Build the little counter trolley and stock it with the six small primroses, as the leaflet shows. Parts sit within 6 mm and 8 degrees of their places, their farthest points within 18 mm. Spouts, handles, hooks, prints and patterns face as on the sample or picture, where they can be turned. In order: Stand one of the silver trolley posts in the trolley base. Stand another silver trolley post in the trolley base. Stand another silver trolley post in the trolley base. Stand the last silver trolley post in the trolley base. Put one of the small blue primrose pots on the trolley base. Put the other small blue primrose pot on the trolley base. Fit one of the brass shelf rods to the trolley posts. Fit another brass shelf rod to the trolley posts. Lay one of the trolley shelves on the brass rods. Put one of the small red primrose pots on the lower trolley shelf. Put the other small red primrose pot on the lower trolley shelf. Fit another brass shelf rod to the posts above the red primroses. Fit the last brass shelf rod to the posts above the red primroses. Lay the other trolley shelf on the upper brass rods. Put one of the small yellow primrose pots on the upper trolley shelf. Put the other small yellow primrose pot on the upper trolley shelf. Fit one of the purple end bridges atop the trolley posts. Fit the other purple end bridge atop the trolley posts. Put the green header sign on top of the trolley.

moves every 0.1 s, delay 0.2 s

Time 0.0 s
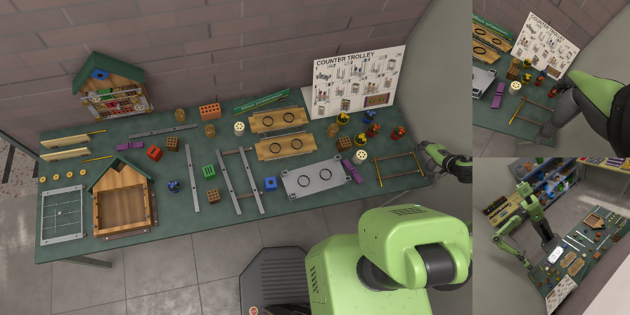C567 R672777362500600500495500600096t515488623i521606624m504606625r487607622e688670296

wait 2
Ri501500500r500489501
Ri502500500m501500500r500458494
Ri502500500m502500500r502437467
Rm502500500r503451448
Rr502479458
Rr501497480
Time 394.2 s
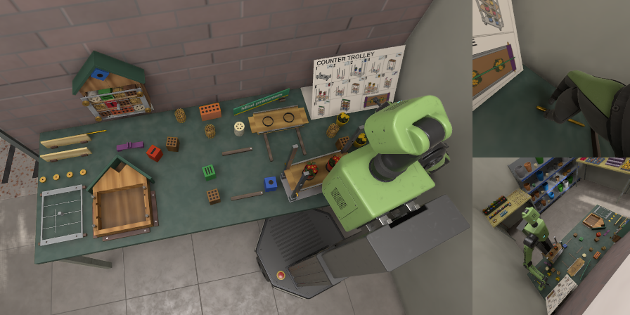C567 R684836436506600501597494525008t515530625i515563625m506544572r490540566e676763361

R499474500501500496500
R499480500501500497500
R500487500501500498500
R500494499
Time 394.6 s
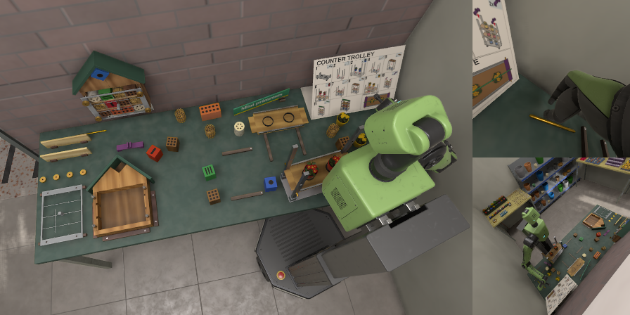C567 R684826436511599503596488525006t515531625i515562626m506543574r490540566e680760361

hold
hold
hold
hold
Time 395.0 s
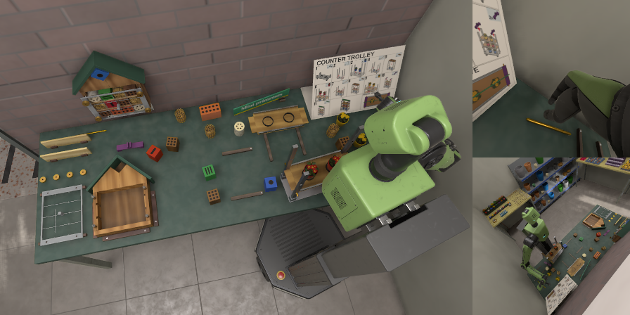C567 R684824436513599504596487525006t515531625i515562626m506543574r490540566e681759361

R496498500500499500500
R491496499500498501500
R483493497500496502500
R476491494500495503500
R468488492500494504500
R462486490500493505500
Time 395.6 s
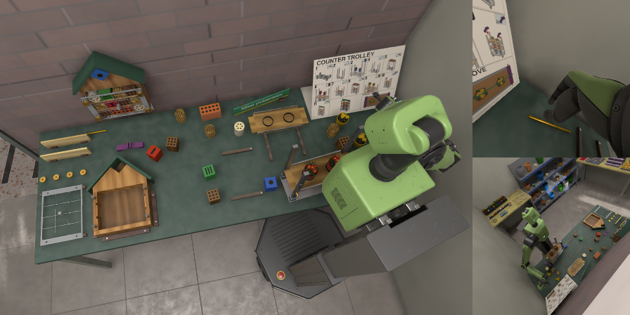C567 R679821435511599505595488529006t515531625i515562626m506543574r490540566e681760359

R461485489501492506500
R464486488501493506500
R471489489501495505500
R477492492501496504500
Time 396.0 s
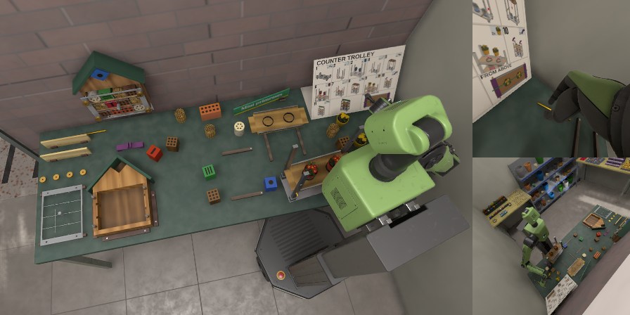C567 R663815431503600507592495539006t515531625i515562626m506543574r490540566e680761356

R485495495501497503500
R490497496500498502500
hold
hold
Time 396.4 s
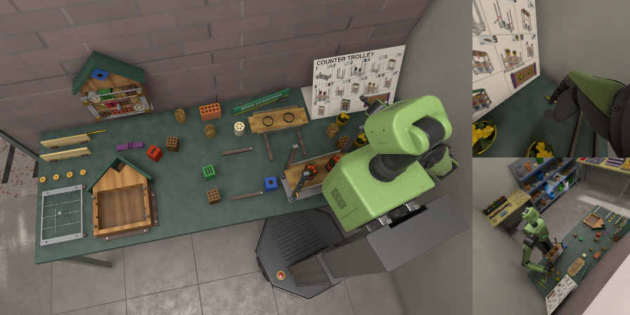C567 R654812428497600508590499544006t515531625i515562626m506543574r490540566e679763354

hold
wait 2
Rt500495501i499507502
Rt500482502i499517502
Rt500471501i498530500
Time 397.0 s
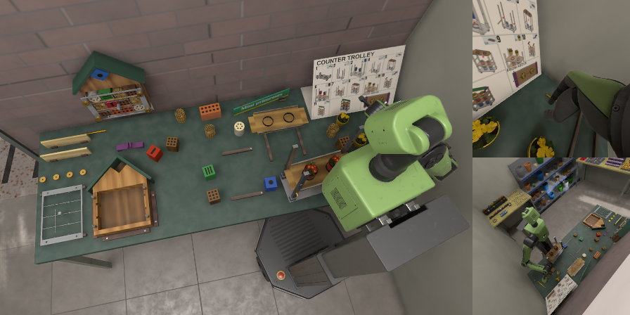C567 R654812428496600508590500544008t515531625i515564626m506543574r490540566e678763354

Rt500464498i499528499
Rt501474497i501521498
Rt501485497i502514497
hold
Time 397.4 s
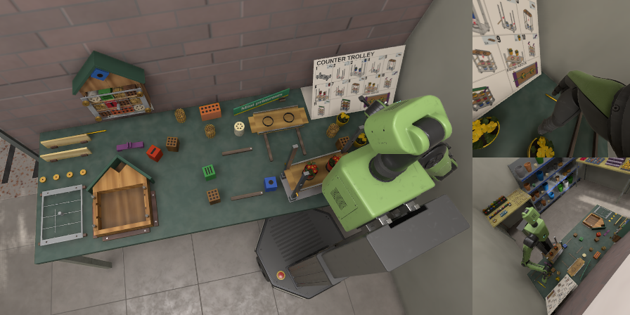C567 R654812428496600508590500544062t515493625i514598626m506544575r490540566e678763354

Rt500498499
Rt500505501i500495501
R499499500t500513501i500488501
Rt500515500i500488501
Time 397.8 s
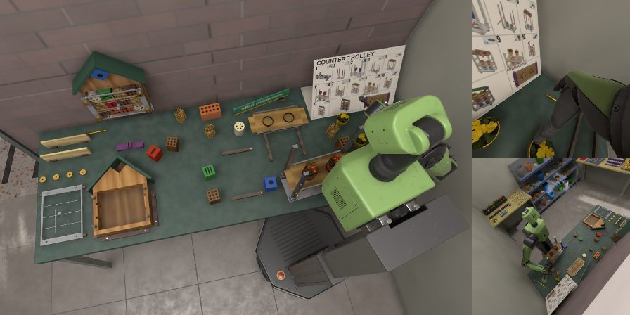C567 R654812428496600508590500544068t516490623i515603625m506544575r490540566e678763354

Rt500513495i500492498
Rt499511489i499491489
Rt500511484i500488482
Rt501510487i501490485
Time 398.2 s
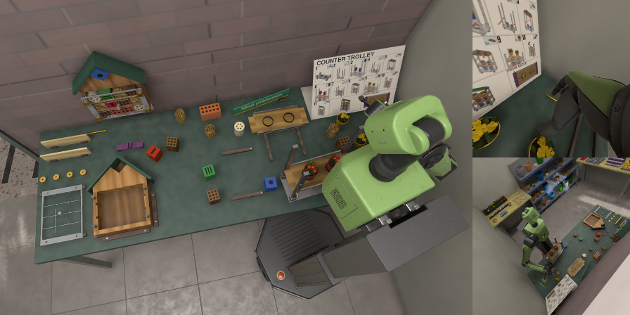C567 R653812428496600508590500544042t516508619i515587623m506544575r490540566e678763354

Rt501512492i502491492
Rt501510497i502490498
Rt501511500i501488500
Rt500499500i500499500m500500499
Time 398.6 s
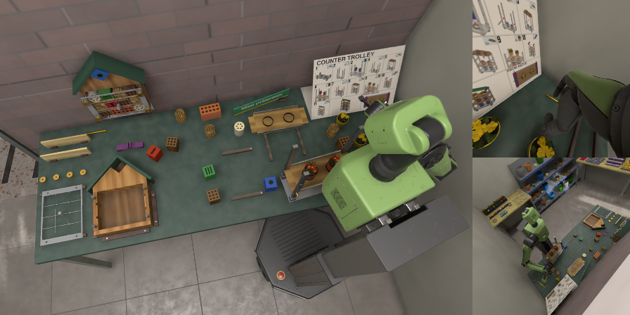C567 R653812428496600508590500544020t517523606i517572607m506544575r490540566e678763354

Ri500498500m499500500
Rt500503500i500497500m499500500
Rt500499499i501497499m500500499
Rt500501500i500497500m501500500
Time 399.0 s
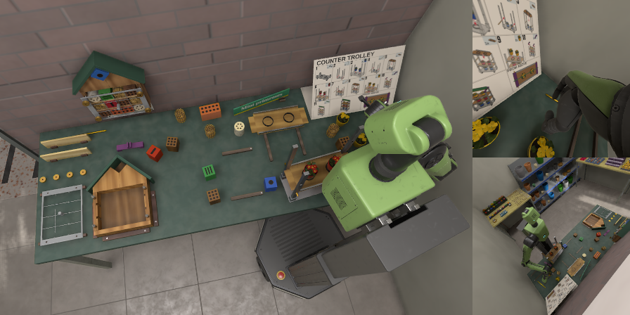C567 R653812428496600508590500544016t517524607i517567608m506543574r490540566e678763354

Rt500503500
Rm500500501
hold
Rt500501499i500497499m500500499
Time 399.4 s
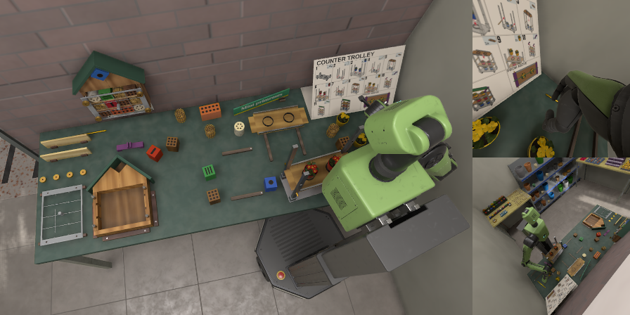C567 R653812428496600508590500544011t517528607i518564608m507543574r490540566e678763354

Rt501501500i500499500m500501500
Rt500501499i500498499
Rt500501500i500501500m500500501
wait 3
B496500501
B484500504
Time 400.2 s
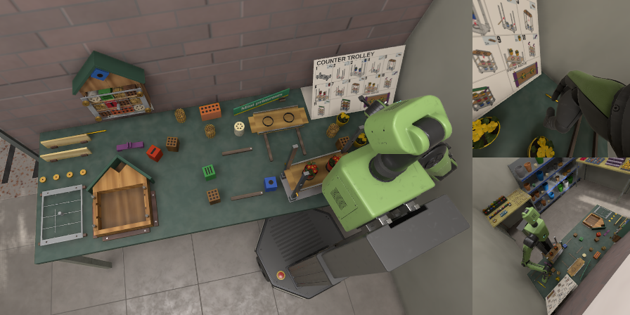C567 R653812428496600508590500544008t517530606i518564607m506544574r490540566e678763354

B469500509
B455499513
B448499515
B447499514
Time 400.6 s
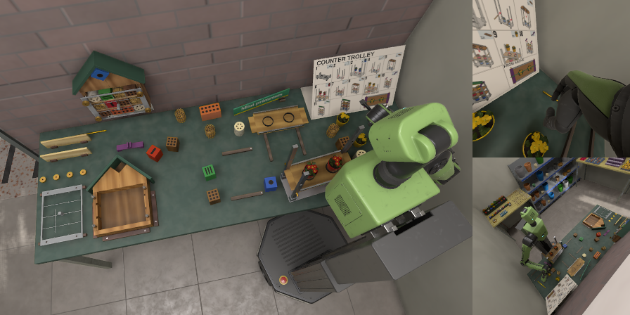C567 R655812419496600507589500546008t517530606i518564607m506544574r490540566e682763346

B453500512
B465500509
B482500506
B495500504
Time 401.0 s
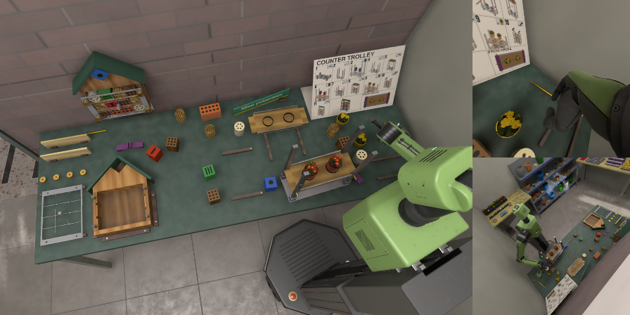C567 R661811403496600508587500549008t517530606i518564607m506544574r490540566e690763331

B501500504
B501500505
hold
hold
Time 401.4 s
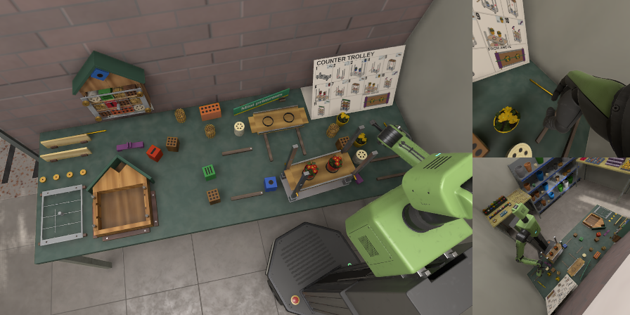C567 R659812403496600507586500551008t517530606i518564607m506543574r490540566e690763331

hold
hold
hold
R503503502
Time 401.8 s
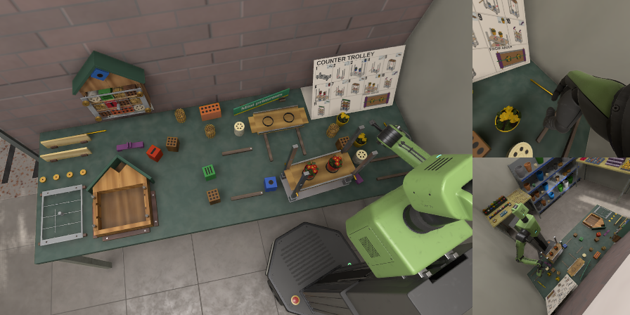C567 R659812403496600507586500551008t517530606i518564607m506544574r490540566e690763331

R507506505500501499500
R513512511500502498500
R520516518499503497500
R528520523499503496500
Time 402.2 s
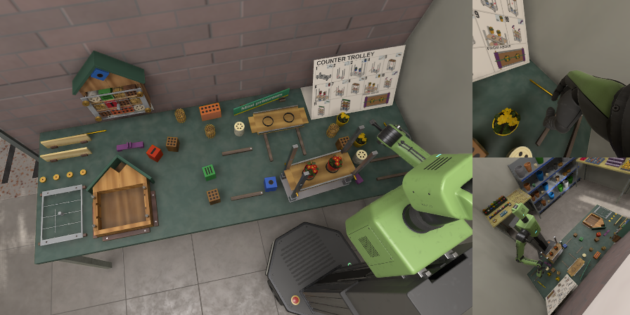C567 R663814405497600507587499549008t517530606i518564607m506543574r490540566e690763332

R534522524499504495500
R537520523499504495500
R537517520499504495500
R533513516499504496500
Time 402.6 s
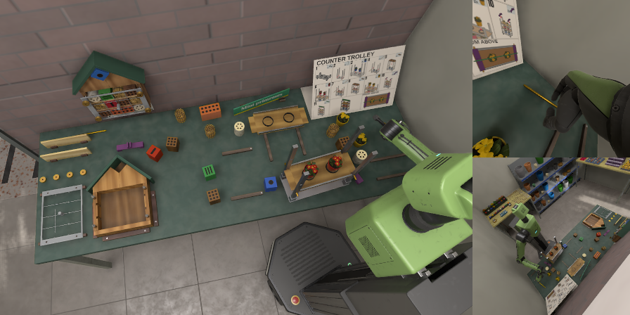C567 R674823413503600505589495545008t517530606i518564607m506543574r490540566e688763336

R527510512500503497500
R519506507500502498500
R512502504
R505500502500501499500
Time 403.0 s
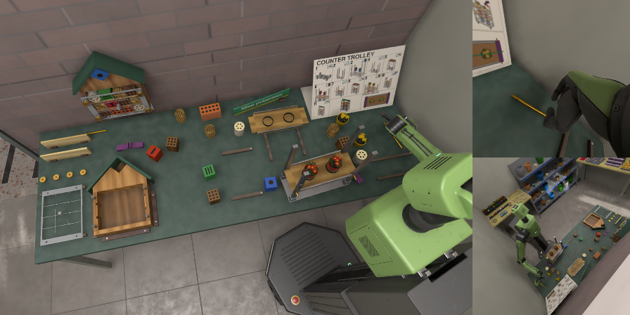C567 R688829420508600503591491541008t517530606i518564607m506543574r490540566e687762341

R502499500
hold
hold
hold
hold
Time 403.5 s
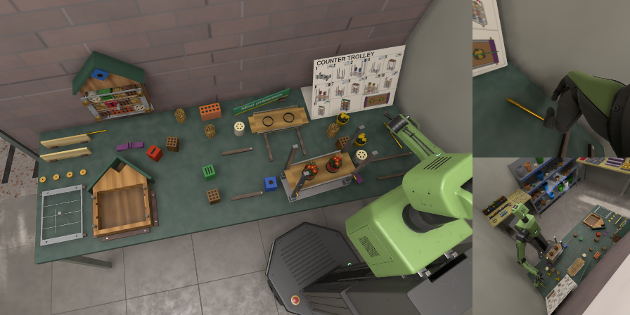C567 R690829420509600503591490540008t517530606i518564607m506543574r490540566e687761342

hold
R499505500500500501500
R499511500500500502500
R499519501499499503500
R499525501499499504500
R499524500499500504500
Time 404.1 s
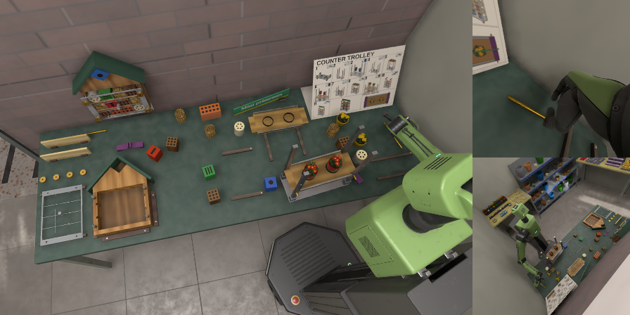C567 R689833420507600502591493540008t517530606i518564607m506543574r490540566e685763342

R500520500499500503500
R500516500499500503500
R500514500
R500511500500500502500
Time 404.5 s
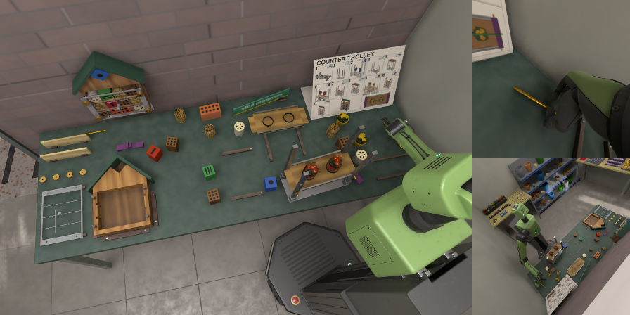C567 R689843420502600501591498541008t517530606i518564607m506543574r490540566e681765343

R500508500
R500504500
hold
R500502500499500500500i500501501
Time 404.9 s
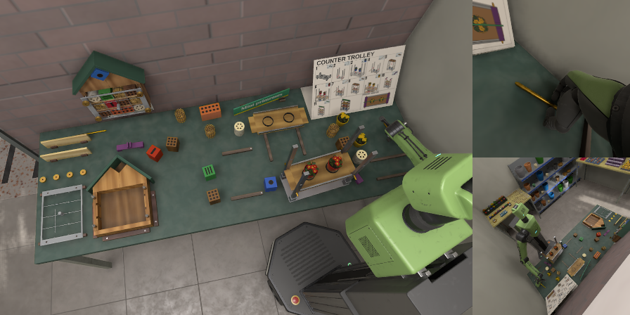C567 R689846421500600501591500541008t517530606i518564607m506543574r490540566e679766343

hold
Rt501499501
Rt501503501i500497502
Rt500504500i500496501
Rt500504500
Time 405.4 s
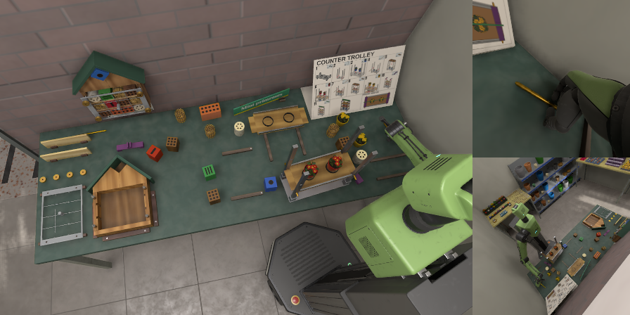C567 R689846421500600501591500540008t517530606i518564607m506543574r490540566e679766343

Rt500503500i501495500
hold
Rt500502500i500496501
Rt500502500i500496501
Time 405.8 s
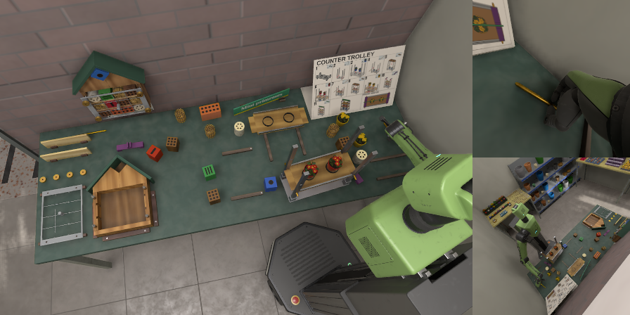C567 R689846421500600501591500541002t517535606i519559607m506543574r490540566e679766344

Rt500502500i500496501
Rt500500501i500496500
Rt501502498i501497498m500500499
Rm500500498r500501499
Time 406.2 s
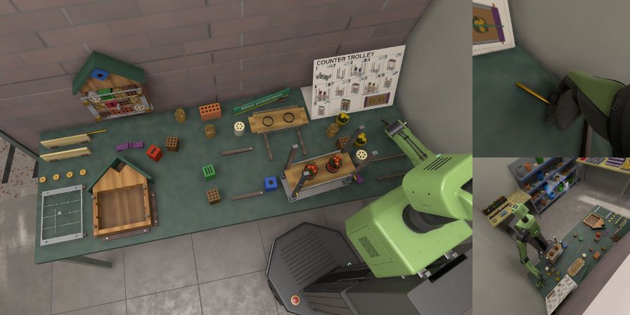C567 R689846421500600501591500541000t517536607i519556608m506543574r490540566e679766344

Rt501503498i501497499m500500497r500501498
Rt500504499
Rt500504498i500496499m500500498r500500498
Rt500505498
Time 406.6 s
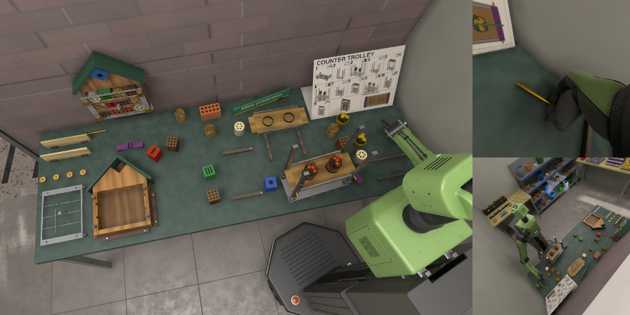C567 R689846421500600501591500541000t518536606i519555606m507543572r490541564e679766344

Ri500495498m500500499r501495500
hold
Rr500495501
Rr500497502
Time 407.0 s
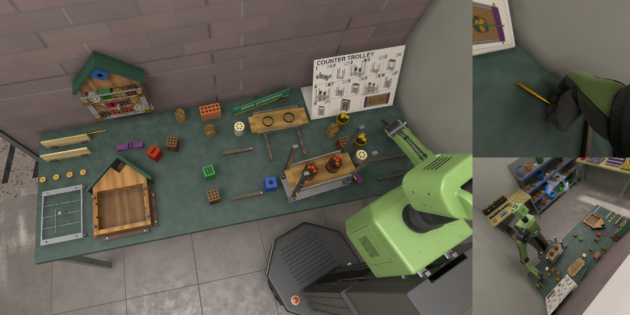C567 R689846421500600501591500541000t518537606i519555607m507543570r490538563e679766344

hold
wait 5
R500499498500500500500
R500494498500500499500
R500488499500500498500
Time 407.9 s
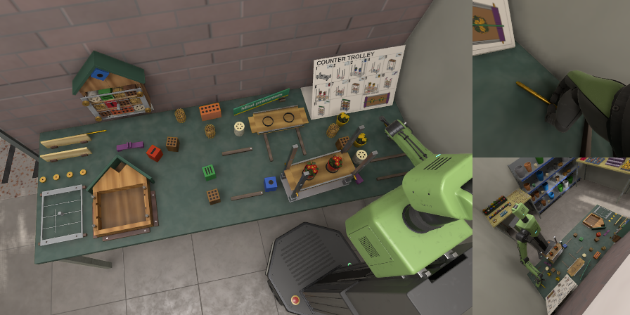C567 R689846421500600501591500541000t518537606i519555607m507543570r491534565e680766343

R499483500501500498500
R499479500501500497500
R499476500501500496500
R499476500501500496500t500504498
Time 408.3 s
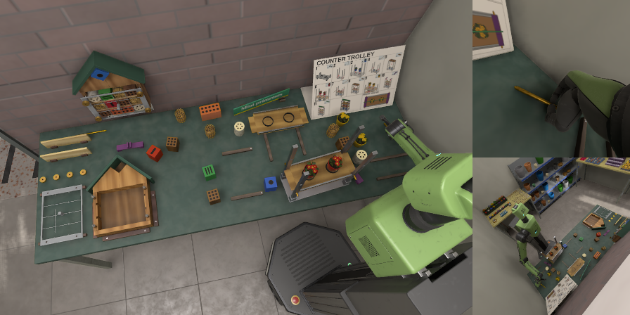C567 R689840420503600502591497541000t518537606i519555607m507543570r491534565e683765342

R499479499501500497500
R500484500501500498500
R499490500501500499500
R500495500
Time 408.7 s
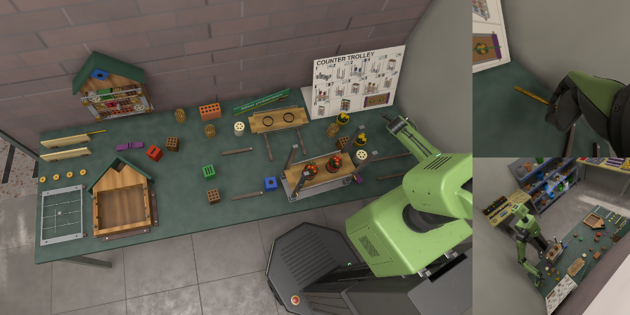C567 R689831420508600503591492541000t518537606i519555607m507543570r491534565e687762341

R500498500
hold
hold
hold
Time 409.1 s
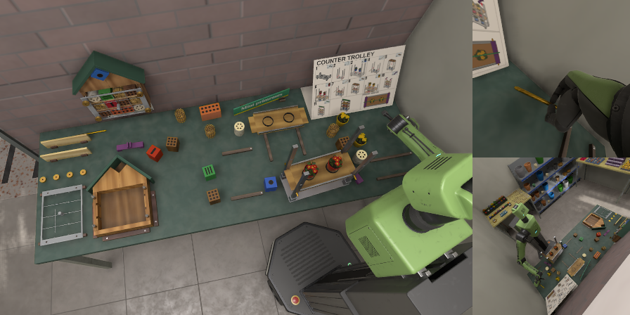C567 R689829420509600504591491540000t518537606i519555607m507543570r491534565e688761341

R498498503501499500500
R495496507502497501500
R490492514504493502500
R486489519505489503500
R481486522507486503500
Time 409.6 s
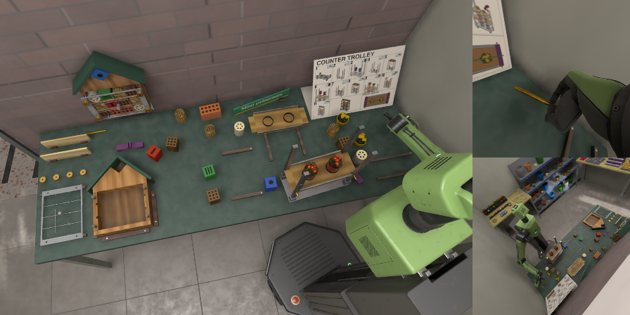C567 R687827424507600507589491545000t518537606i519555607m507543570r491534565e688761342

R478484523508485504500
R477483522509484504500
R476483520509483504500
R475484516508483503500
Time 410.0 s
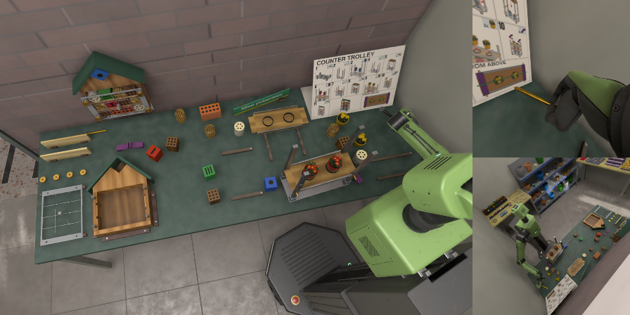C567 R678821434499598519578489562000t518537606i519555607m507543570r491534565e689759343

R474484514508483503500
R473483512508483503500
R472484509508483503500
R472485505508483503500
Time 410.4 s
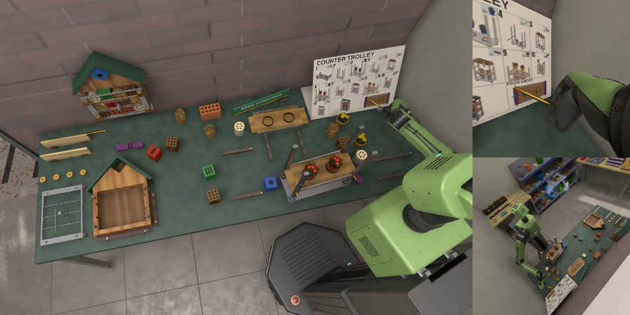C567 R667814441489595529560483578000t518537606i519555607m507543570r491534565e691757343

R472485502508483504500
R471485500508483504500
R471486498508483503500
R471487494507483503500
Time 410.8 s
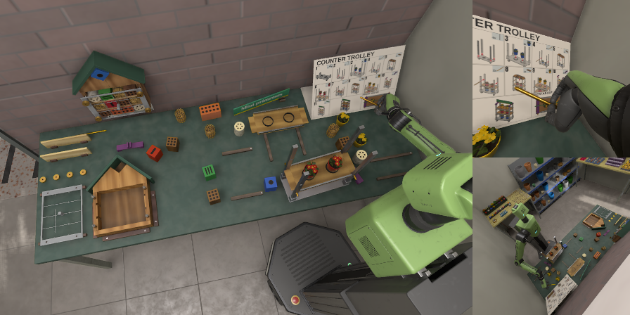C567 R654807443476590536540476588000t518537606i519555608m507543570r491534565e694756342

R471487491507483504500
R471487487507483504500
R471488484507483504500
R472489481507483504500
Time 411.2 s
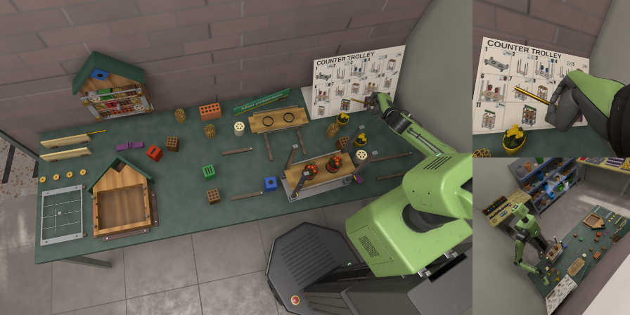C567 R641801440463585538518467593000t518537606i519555608m507543570r491534565e696754340

R473490479506483505500
R474490476506484505500
R476491474506484505500
R480492475505486505500
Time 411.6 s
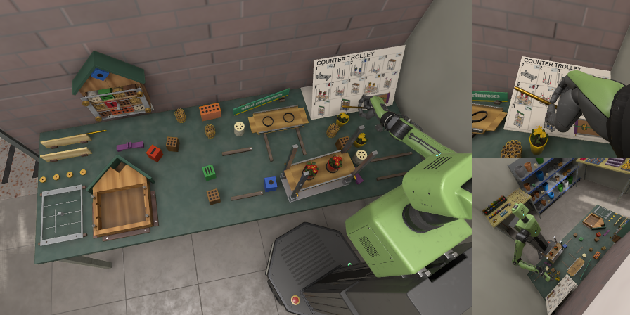C567 R630797433451579535500459591000t518537606i519555608m507543570r491534565e698754337

R485494479503489504500
R490495486502493503500
R495497491501496502500
R498499496
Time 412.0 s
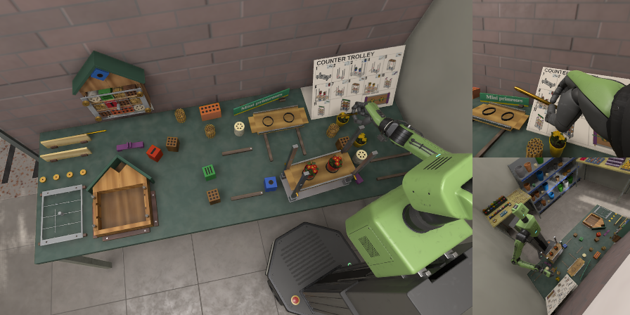C567 R621793423439574530486452587000t518537606i519555608m507543570r491534565e700753333

hold
hold
B502500497
B507500487
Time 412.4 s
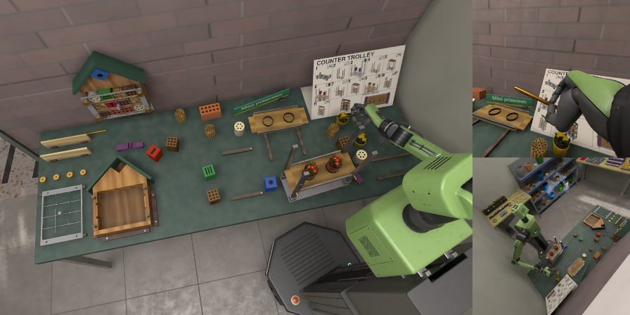C567 R620793422438573530485452587000t518537606i519555608m507543570r491534565e700752333

B515500472
B523499457
B529499444
R500501501 B534498436
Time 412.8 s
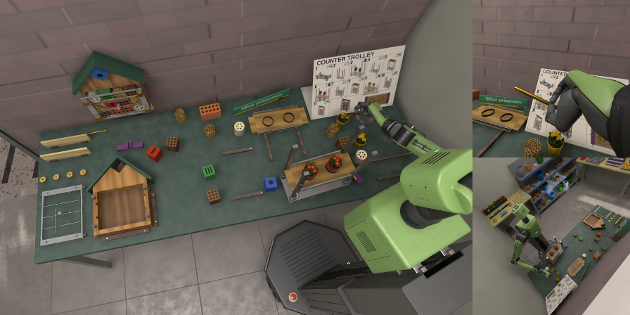C567 R626793424440573533490452587000t518537606i519555608m507543570r491534565e701752332

R501500500 B537498430
B539497426
B539497427
B537497430
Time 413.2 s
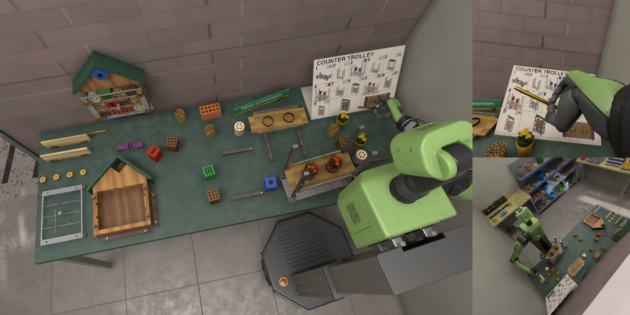C567 R651793433449573545509452587000t518537606i519555608m507543570r491534565e704752325

R500500500 B534498438
B529498446
B523499458
B515499471
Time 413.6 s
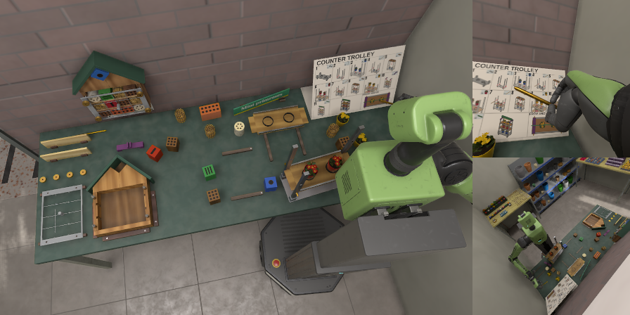C567 R674793435459573554526452584000t518537606i519555608m507543570r491534565e705752320

R499499499 B507499486
R498499499 B501499500
B498499512
B496499522
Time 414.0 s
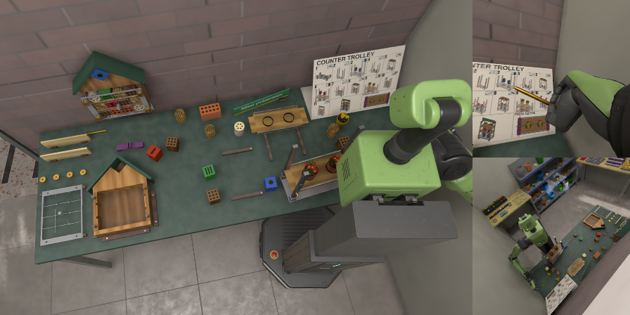C567 R680793435461573556530452582000t518537606i519555608m507543570r491534565e705752318

B494499532
B492499542
R499499500 B490499550
B489499557
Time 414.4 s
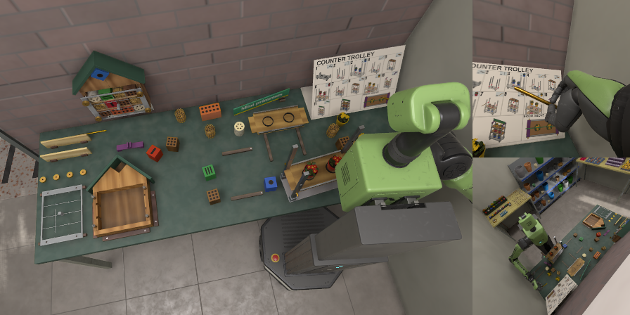C567 R669793440456573553523452585000t518537606i519555608m507543570r491534565e704752326

R499499499 B488499564
R499500500500499500500 B487499570
B486499575
B486498577
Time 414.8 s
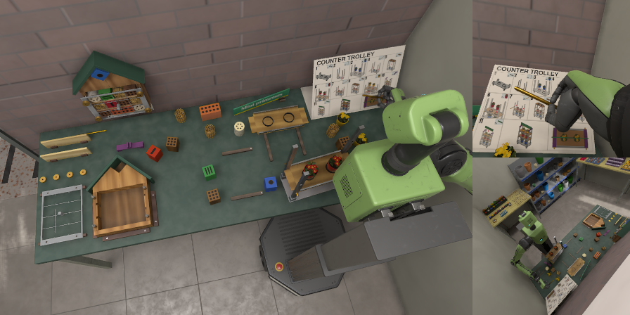C567 R645793445447573543506452588000t518537606i519555608m507543570r491534565e701752340

R500499499500500500500 B486498579
B485498579
B485498579
B486498576
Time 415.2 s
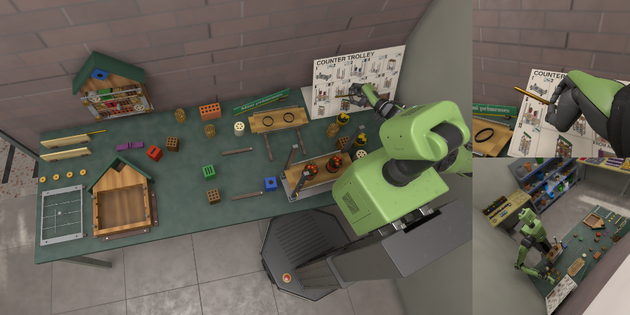C567 R613793446438573530485452586000t518537606i519555608m507543570r491534565e693752358

B487498572
B488498568
B489498561
B490499554
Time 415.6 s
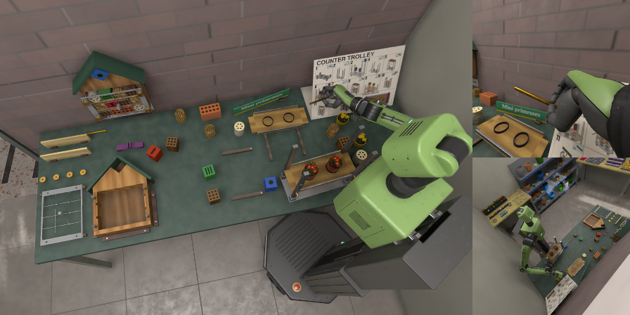C567 R585793440433573515466452581000t518537606i519555608m507543570r491534565e683752371

R500500500 B492499546
B494499538
R500500501 B496499529
B497499518
